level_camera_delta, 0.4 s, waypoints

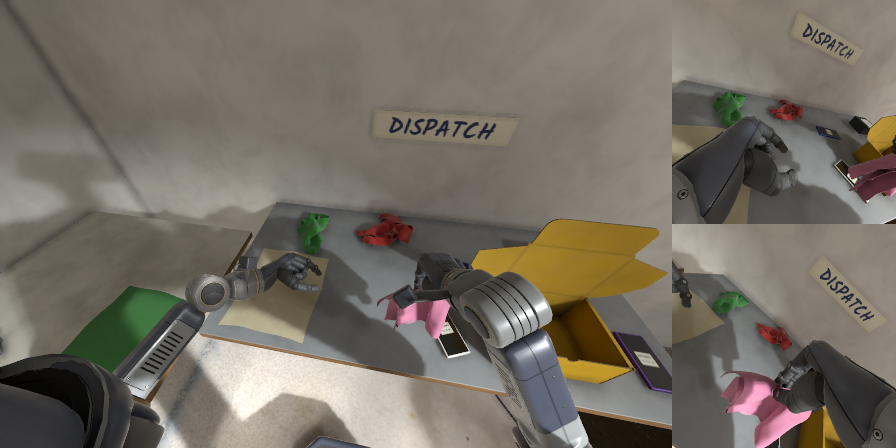R 181 448 291, 0 99 17, 1 -17 99, 0, tips 14 34 125, 20 48 125, 4 50 125, -12 47 122, -28 49 109. L -51 504 351, 85 53 -8, -10 0 -99, 16, tips 15 -26 124, 15 -69 125, 7 -44 74, -10 -40 66, -21 -39 59. Base. Head 10 42. Camera 684, 0 67 74, 100 0 0

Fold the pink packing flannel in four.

R477503504501498501499t502514496i500494498m500498499r500501500l500500500 L505498499500498497500t500501501i499500500m500500500r500500500l501500500
